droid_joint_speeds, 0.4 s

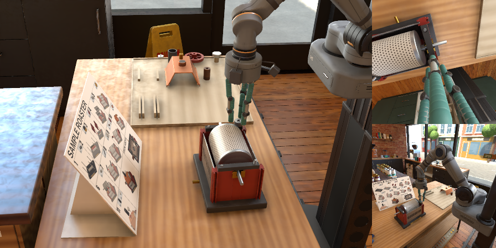R joints -82 74 34 102 -14 52 -36, 453 210 171, -1 0 -100, 50 -87 0, 29. Torso joints 874. Base. Camera 743 1319 877, -10 -83 -54, -99 11 2

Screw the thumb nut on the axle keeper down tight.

[0.13, -0.15, -0.04, 0.09, 0.01, -0.06, -2.18, 0.78, 0.003, 0.000, 0.000, 0.000]
